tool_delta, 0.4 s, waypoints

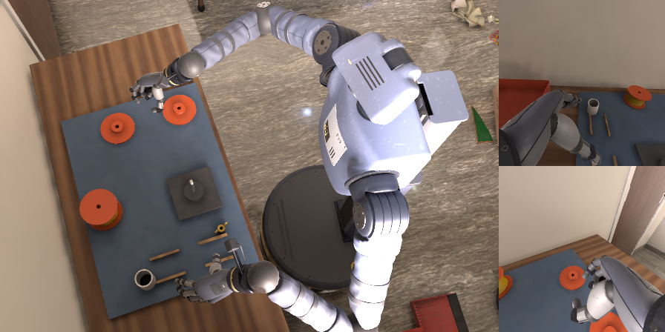R -294 1398 736, -27 84 -47, -85 2 52, 27, tips 16 18 115, 16 76 115, 6 44 73, -10 40 65, -21 39 59. L -116 1353 241, -37 79 49, 80 0 60, 96, tips 15 12 123, 21 -106 124, 4 -106 125, -13 -107 122, -28 -104 102. Base. Camera 2355, 1 93 36, 100 -1 0

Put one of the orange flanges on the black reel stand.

R497565569489492516499t500501496i500499494m500500500r500500500l500500500 L500500500500500500500 B500500500
